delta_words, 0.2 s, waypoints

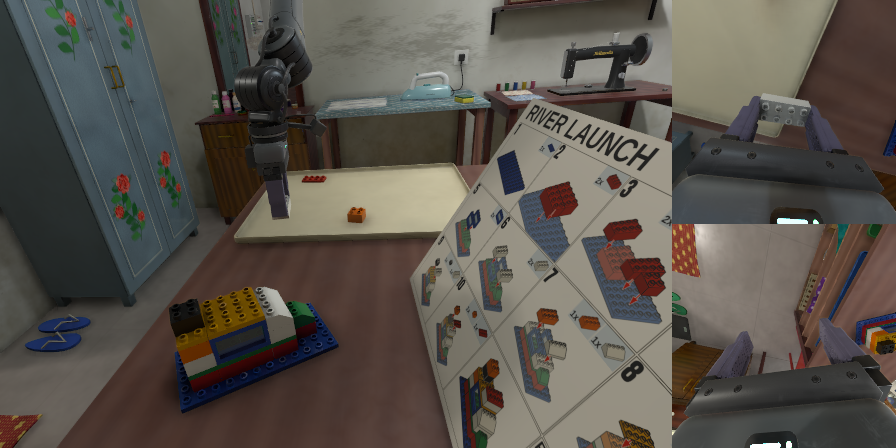R -483 139 384, 0 100 0, 94 0 35, 94. L -131 272 655, 0 100 0, 5 0 -100, 62. Base. Camera 351, -4 45 89, 100 9 0

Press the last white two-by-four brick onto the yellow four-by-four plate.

R near 1 L up 10 near 55 ccw 4 close 11 B500500500
